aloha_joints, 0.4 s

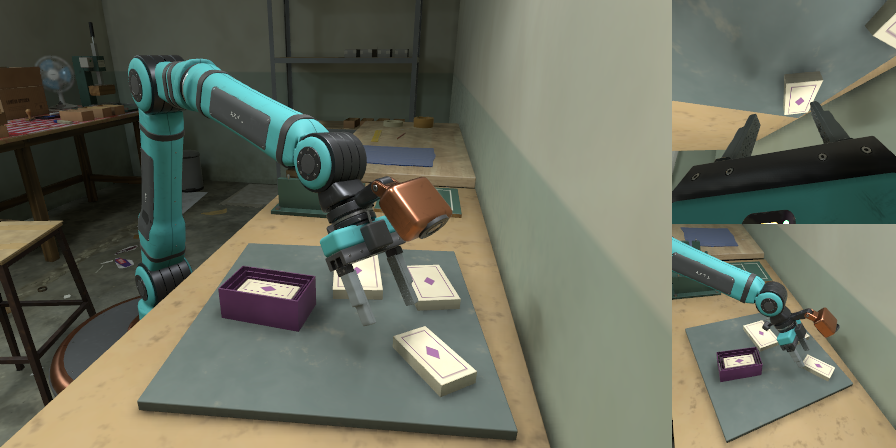R joints 39 13 90 -6 40 10, 714 -554 93, 41 -43 -80, 72 69 0, 71. Camera 699 -1070 421, -10 92 -37, 99 11 0
[0.684, 0.226, 1.579, -0.109, 0.702, 0.183, 0.65]

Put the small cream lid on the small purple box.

[0.626, 0.343, 1.453, -0.336, 0.748, 0.559, 0.65]
